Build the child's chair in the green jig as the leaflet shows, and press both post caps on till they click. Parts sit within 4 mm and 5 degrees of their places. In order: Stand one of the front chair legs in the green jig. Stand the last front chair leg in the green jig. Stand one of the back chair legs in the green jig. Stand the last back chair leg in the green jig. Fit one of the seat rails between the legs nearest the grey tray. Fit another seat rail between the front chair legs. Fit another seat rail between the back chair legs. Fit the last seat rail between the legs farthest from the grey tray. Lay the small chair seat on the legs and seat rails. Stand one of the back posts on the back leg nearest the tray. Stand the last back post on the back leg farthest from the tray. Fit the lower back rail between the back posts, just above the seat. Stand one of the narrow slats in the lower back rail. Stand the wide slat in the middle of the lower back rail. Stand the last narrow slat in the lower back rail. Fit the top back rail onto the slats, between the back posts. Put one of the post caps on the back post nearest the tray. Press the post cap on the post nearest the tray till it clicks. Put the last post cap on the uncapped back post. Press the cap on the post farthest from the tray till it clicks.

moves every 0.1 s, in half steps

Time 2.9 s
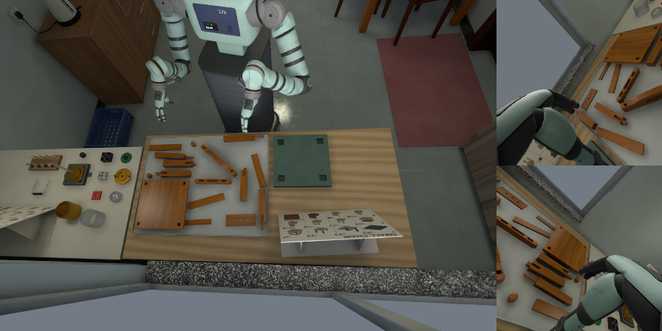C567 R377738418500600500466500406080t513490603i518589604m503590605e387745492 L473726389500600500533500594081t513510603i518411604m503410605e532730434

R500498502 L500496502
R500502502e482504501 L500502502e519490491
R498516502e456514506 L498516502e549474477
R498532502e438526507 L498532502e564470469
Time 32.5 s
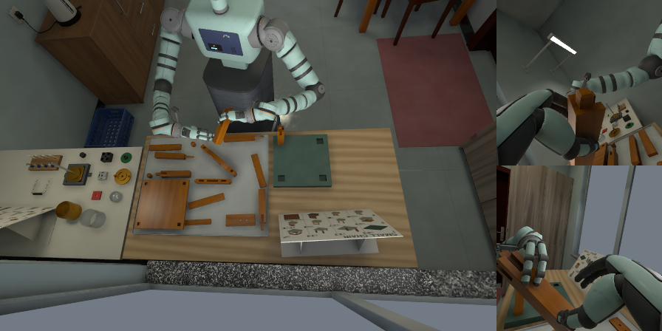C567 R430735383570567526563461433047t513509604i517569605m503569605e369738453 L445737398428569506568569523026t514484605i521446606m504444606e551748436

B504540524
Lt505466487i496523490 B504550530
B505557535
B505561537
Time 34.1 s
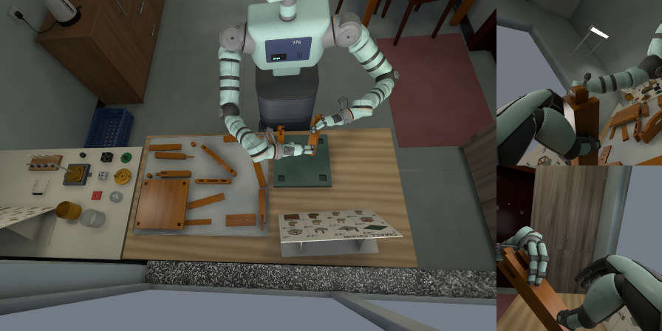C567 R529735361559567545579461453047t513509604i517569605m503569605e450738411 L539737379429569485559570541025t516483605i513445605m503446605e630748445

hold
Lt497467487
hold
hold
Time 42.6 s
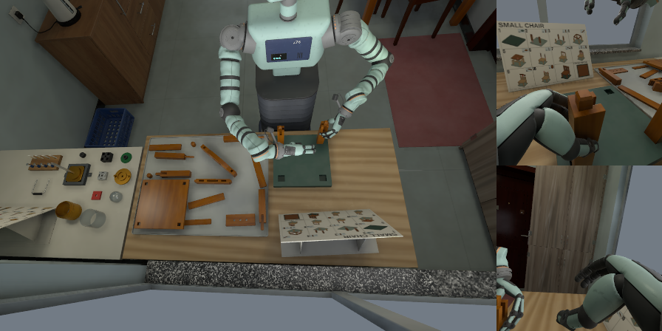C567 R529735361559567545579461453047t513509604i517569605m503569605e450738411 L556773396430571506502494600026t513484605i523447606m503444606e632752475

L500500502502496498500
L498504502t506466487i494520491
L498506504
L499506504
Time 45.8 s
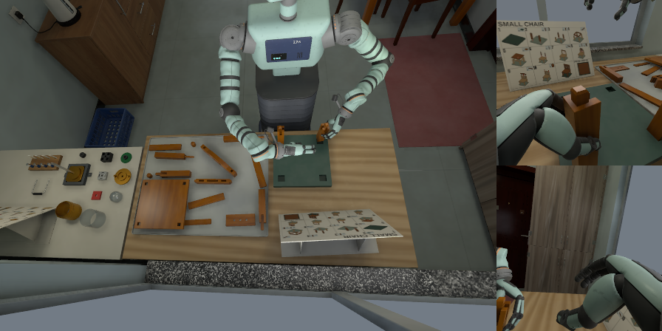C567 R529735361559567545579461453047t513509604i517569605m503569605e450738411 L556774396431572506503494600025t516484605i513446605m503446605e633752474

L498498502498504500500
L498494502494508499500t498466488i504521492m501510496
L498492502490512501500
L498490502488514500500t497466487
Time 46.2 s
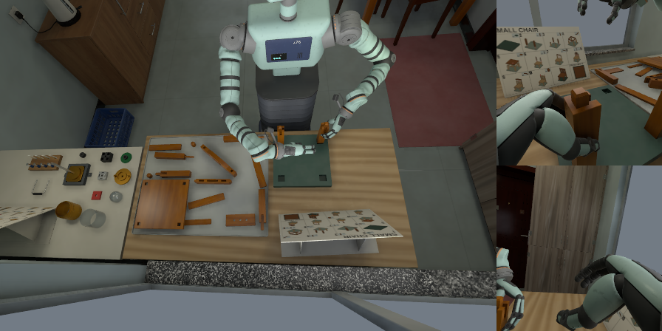C567 R530736361559567545579461453047t513509604i517569605m503569605e450738411 L556773396432573507510499600026t513484605i515445605m504445605e634751474

L498488502490512501500
L498490502492510501500
L498492502494508499500
L498494502496506499500
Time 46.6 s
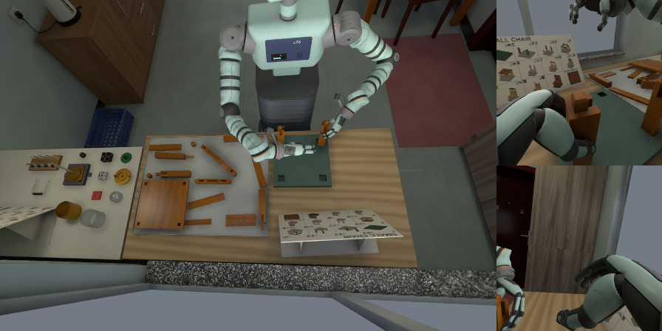C567 R529735361559567545579461453047t513509604i517569605m503569605e450738411 L556772396432573508517505598026t508483604i515445605m504444605e636748473

Lt505467488i501522491m500513495
L498496504498502500500
hold
L498496502
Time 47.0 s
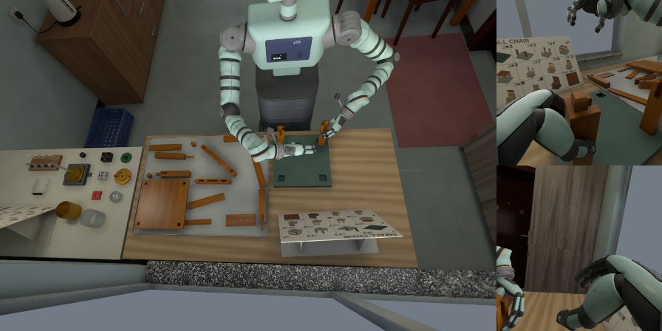C567 R529735361559567545579461453047t513509604i517569605m503569605e450738411 L555772396432573508518506598026t509483604i513445605m503444605e637748472

L498496502500498500500
L498496502504494501500
L498496502506492499500
L498494502508488499500t506467488
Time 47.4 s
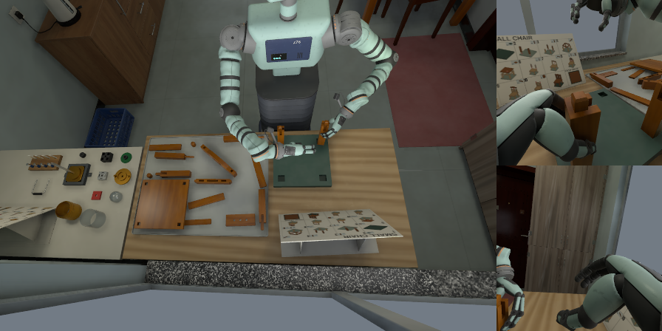C567 R529735361559567545579461453047t513509604i517569605m503569605e450738411 L555772396432573507513502599026t509483604i513445605m503444605e636749473

L498494502510486501500
L496494503510486501500
L496494503508488499500
L498494502506490499500
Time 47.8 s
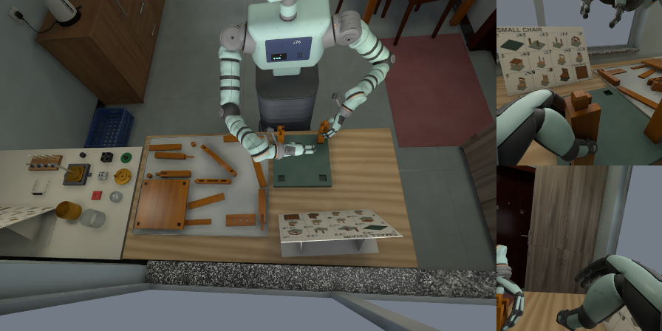C567 R529735361559567545579461453047t513509604i517569605m503569605e450738411 L555771396431572506503495600026t511484604i513445605m503445605e633751473

L498496502504494501500
L498496502502498500500
hold
hold
hold
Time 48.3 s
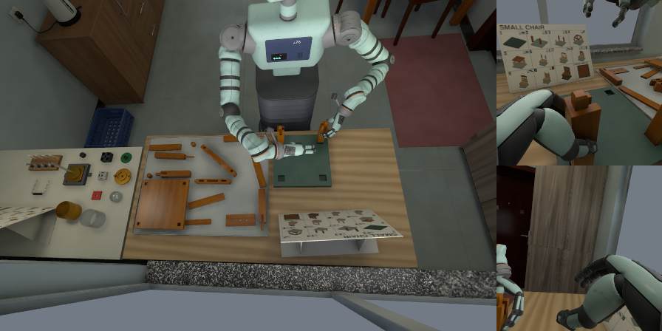C567 R529735361559567545579461453047t513509604i517569605m503569605e450738411 L555771396431572506502494600026t511484604i513445605m503445605e633752473

L500500502498502500500
L500502502496504498500
L499502504496504498500
L499502504
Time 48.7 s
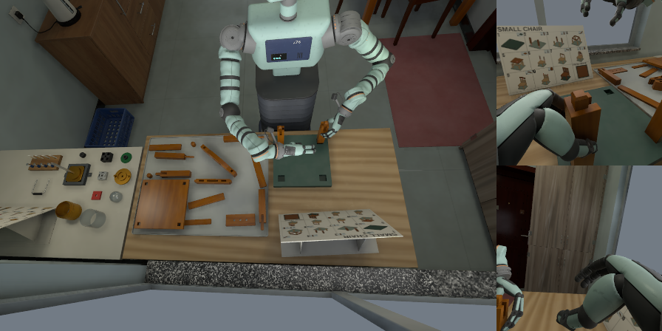C567 R529735361559567545579461453047t513509604i517569605m503569605e450738411 L555772396431573506504496600026t511484604i513445605m503445605e633752473

L500504502498502500500
L498506502
L498506502t503466488i503523490
L498506502
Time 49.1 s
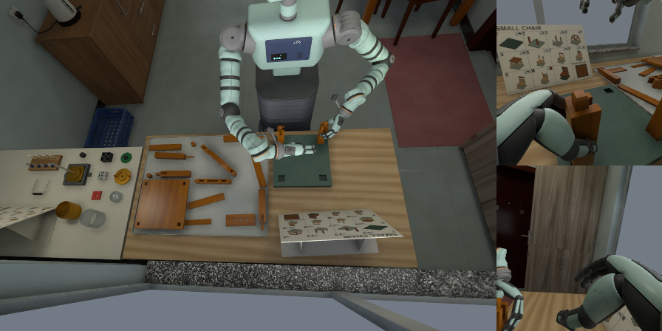C567 R529735361559567545579461453047t513509604i517569605m503569605e450738411 L555774396431573506504496600026t511484604i520446605m504444605e633752474

L498506502i501522491
L498496502t504466488i493516494
hold
L498498500
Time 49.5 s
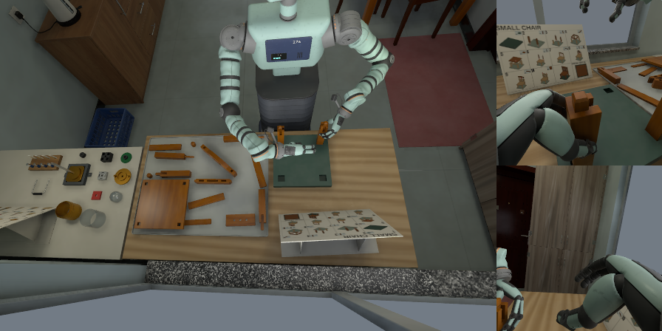C567 R529735361559567545579461453047t513509604i517569605m503569605e450738411 L555774396432573506504496600026t510484604i520446605m504444606e633752474

Lt506466488i496519492
hold
Lt507466488i499521492
hold
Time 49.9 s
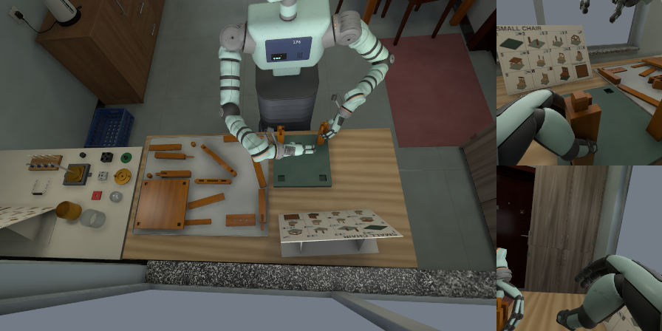C567 R529735361559567545579461453047t513509604i517569605m503569605e450738411 L555774396431573505504497600026t511484605i519446606m504444605e633752474

hold
L500500502
hold
L498500504
L498502504
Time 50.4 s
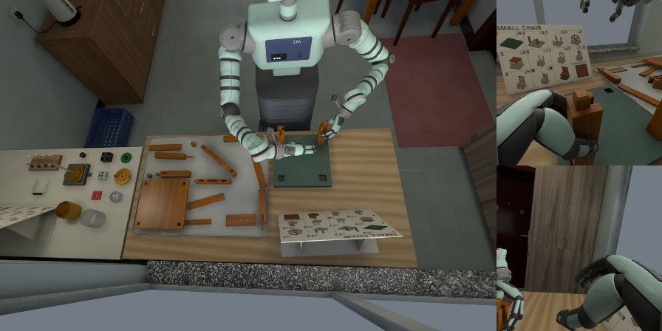C567 R529735361559567545579461453047t513509604i517569605m503569605e450738411 L555774396431573505504497600026t512484605i521446606m504444605e633752474

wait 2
L498500502
L498496504
L499498504
L500498502t506466487
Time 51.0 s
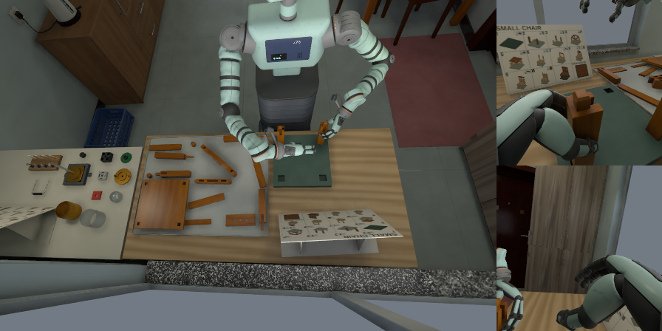C567 R529736361559567545579461453047t513509604i517569605m503569605e450738411 L555774396431573506504497600026t512484605i521446606m504444605e633752474

L498496500
hold
L498498502
L498500502
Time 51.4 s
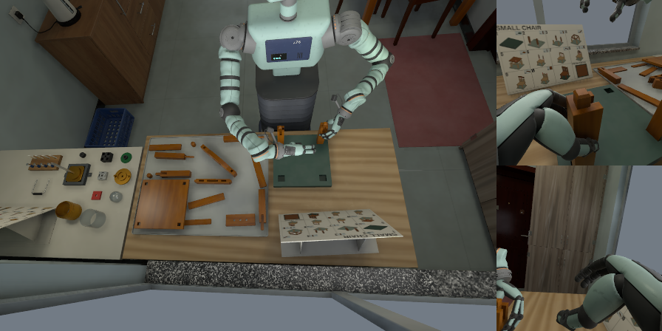C567 R529735361559567545579461453047t513509604i517569605m503569605e450738411 L555774396432573506504496600026t513484605i521446606m504444605e633752474

L498502502
L499502504
L499504504t505466488i495521491
hold
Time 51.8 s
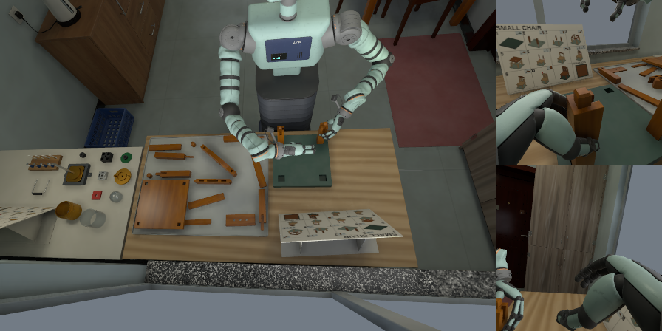C567 R529735361559567545579461453047t513509604i517569605m503569605e450738411 L555775396432573506504496600026t514483605i519445606m504445605e633752474

hold
L500500502
L499500504498500500500
L499502504496502499500
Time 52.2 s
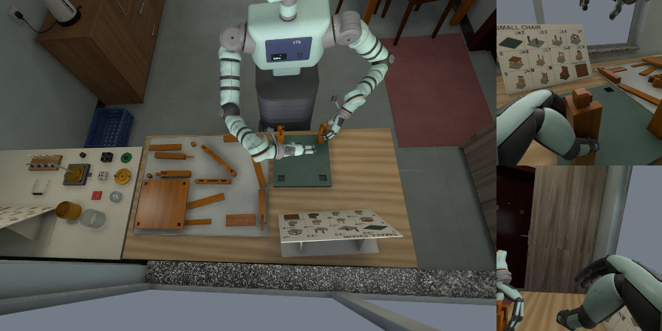C567 R529735361559567545579461453047t513509604i517569605m503569605e450738411 L555775396432573505505498600026t514484605i513445605m503445605e632752475

L498502502494504499500t505466487i504522490
L500502502496504501500
L500504502496504501500t503466488i504522491
L500504500496504499500
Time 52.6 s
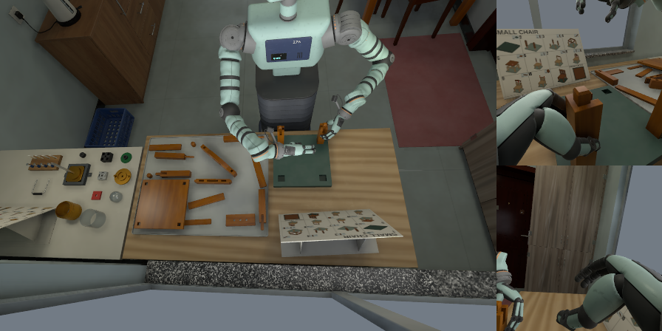C567 R529735361559567545579461453047t513509604i517569605m503569605e450738411 L555776396431572505509502600026t515484605i514446605m503446605e633752475

hold
L498500502498502500500t500466488m500510496
L498500502498504500500
L498500502
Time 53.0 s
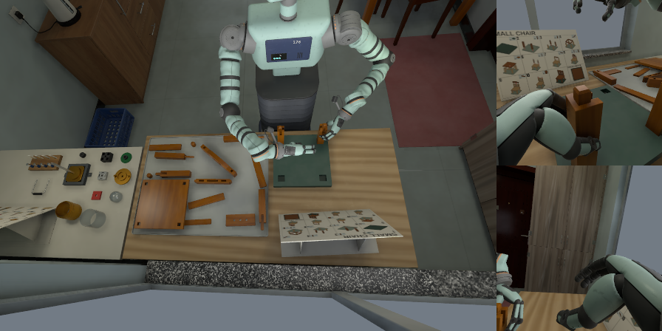C567 R529735361559567545579461453047t513509604i517569605m503569605e450738411 L555777396432573505511503599026t516484605i516446605m503446605e634751475

L498500502
L498500502t499466487
L498502502502500500500
L500502502
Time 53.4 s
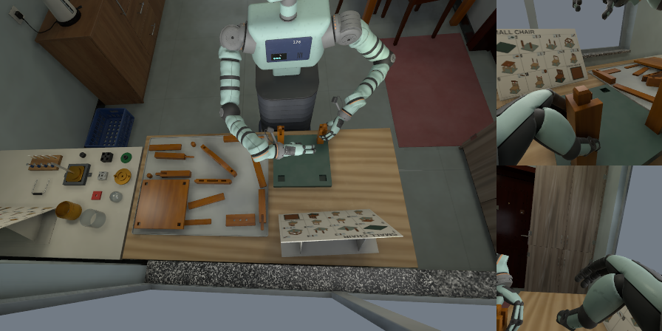C567 R529735361559567545579461453047t513509604i517569605m503569605e450738411 L555778396431572506511502599026t515484605i515445605m503446605e634751475

L500500502
L498500502500500498500t499466488
L498502502
L498502500
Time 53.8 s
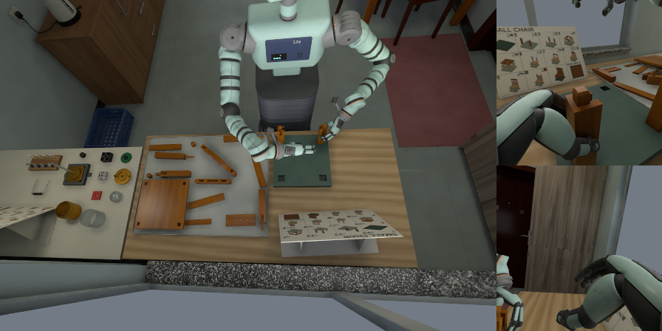C567 R529735361559567545579461453047t513509604i517569605m503569605e450738411 L555779396432573507511502599026t514484605i515445605m503446605e634751474

L498502500502500500500t498466488
L500502502
L500502502502498500500
L498504502
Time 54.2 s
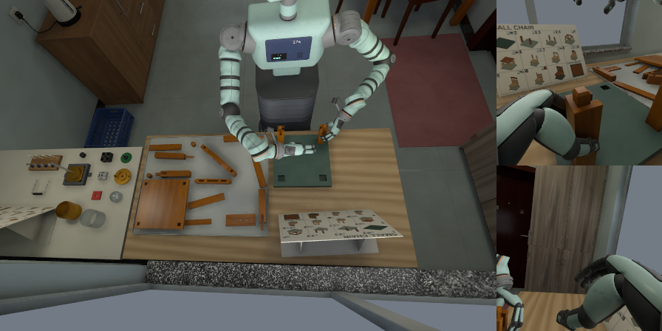C567 R529735361559567545579461453047t513509604i517569605m503569605e450738411 L555779396432573507511500599026t514484605i516446605m503446605e634751474

L498504502502500498500
L498504502502500498500
Lt497466487
L500502502
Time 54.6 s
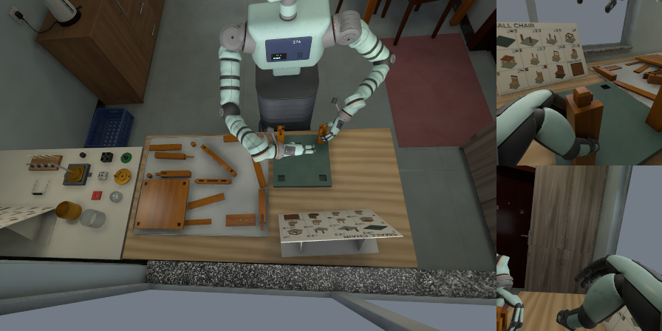C567 R529735361559567545579461453047t513509604i517569605m503569605e450738411 L555779396432572508510499599026t514484605i516446605m503446605e633751474

L500502502502500498500
L498498502500500500500
hold
hold
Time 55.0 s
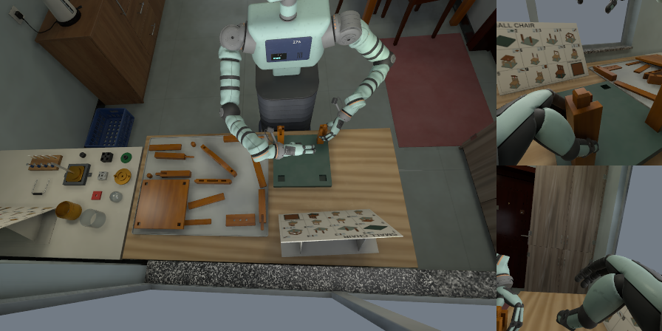C567 R529735361559567545579461453047t513509604i517569605m503569605e450738411 L555779396431572508510499599026t512484605i516446605m503445605e634751474

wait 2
Lt498474492i501518493m500508497
Lt499491498i501506498m500503499
Lt500501500i500499500m500499500
Lt500501500i500498500
Lt500501500i499498500m500498500
Lt500501500i500498500m500497500
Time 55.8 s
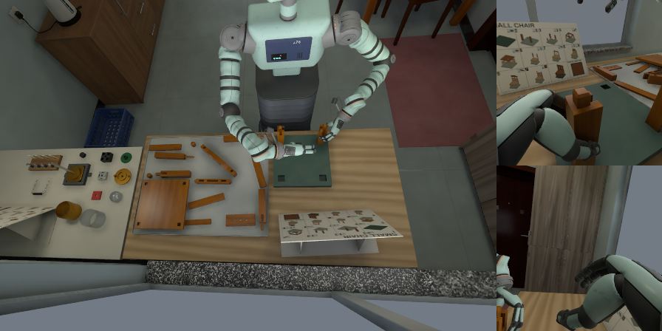C567 R529735361559567545579461453047t513509604i517569605m503569605e450738411 L555779396432572508510499599031t513487605i516444605m503444605e634751474

Lt500503500i500494500m500493500
Lt500507499i501489500m500489500
Lt500505500i501489500m501490500
Lt500502500i502493500
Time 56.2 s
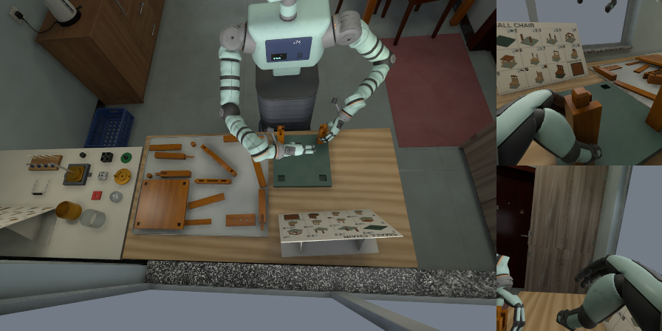C567 R529735361559567545579461453047t513509604i517569605m503569605e450738411 L555779396432572508510499599045t513492604i516434605m503434605e634751474

hold
Lt500498500i501499500
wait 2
L502496500
L512496500
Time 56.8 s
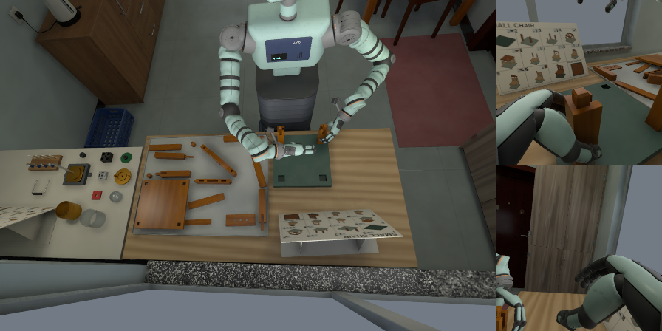C567 R529735361559567545579461453047t513509604i517569605m503569605e450738411 L555779396432572508510499599047t513491604i517431605m504431605e634751474

L524498499
L534498498
L541496497
L534496498
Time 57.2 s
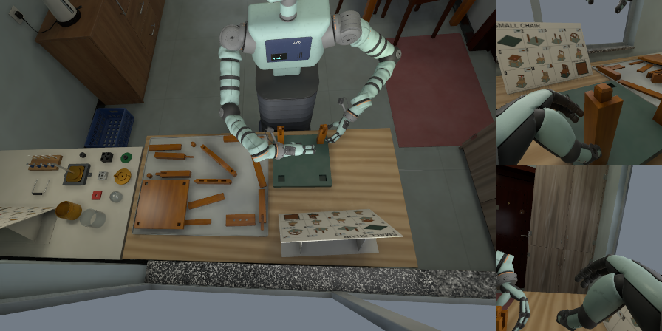C567 R529735361559567545579461453047t513509604i517569605m503569605e450738411 L563779395431572508510499599047t513491604i517431605m504431605e639745475

L524498499
L512498500
hold
L498496502
hold
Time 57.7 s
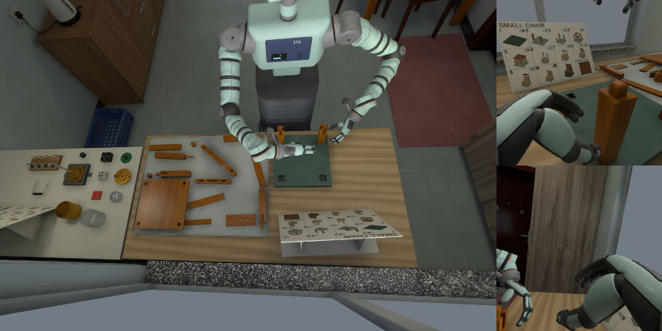C567 R529735361559567545579461453047t513509604i517569605m503569605e450738411 L567779395432572508510499599047t513491604i517431605m504431605e641742475

L500496502500498500500t500501500i500498500m500498500
L510494501502492498500
L524488499506484497500
L545482496509474493500t500501500
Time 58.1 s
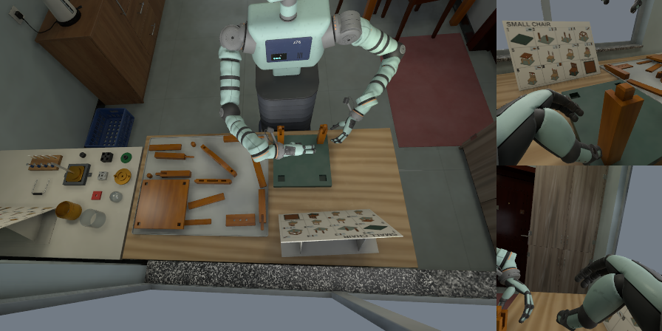C567 R529735361559567545579461453047t513509604i517569605m503569605e450738411 L569778394432573506504496600049t513491604i517430605m504430605e641741477

L562478492513464492500
L572474489517456490500
L580472488520450488500e508486515
L584470488520448488500e509484507
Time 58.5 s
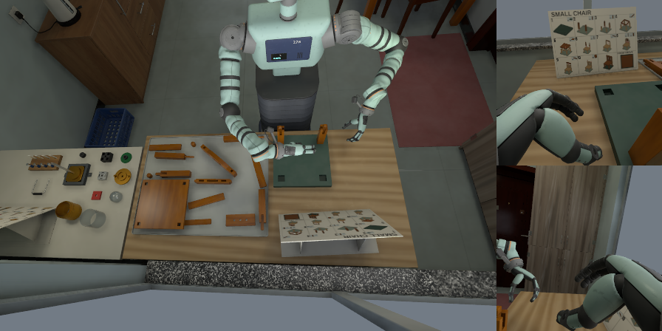C567 R530735361559567545579461453047t513509604i517569605m503569605e450738411 L586773391437578494472485595050t513492604i517429605m504430605e643737481

L584470488518448488500
L584470486518448488500
L584470486520448488500
L582470486520448486500
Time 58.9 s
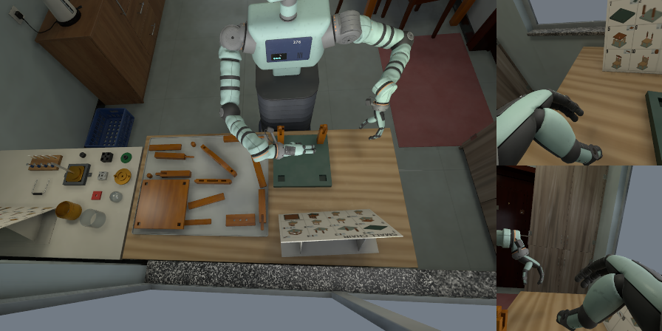C567 R529735361559567545579461453047t513509604i517569605m503569605e450738411 L605768388448584483436476573050t513492604i517429605m504430605e647730479

L582470486520448486500
L584470486520448488500
L582468486520450488500
L580470486520452488500
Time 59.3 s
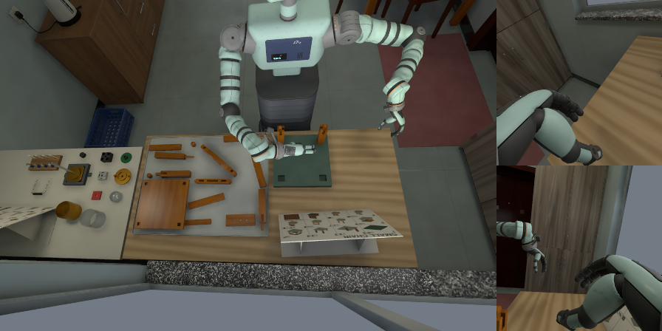C567 R530735361559567545579461453047t513509604i517569605m503569605e450738411 L624762384463590479412474540050t513492604i517429605m504429605e652718471

L576472485520452488500
L564474488515460490500
L551478492511468491500e500474468
L537484497509476493500
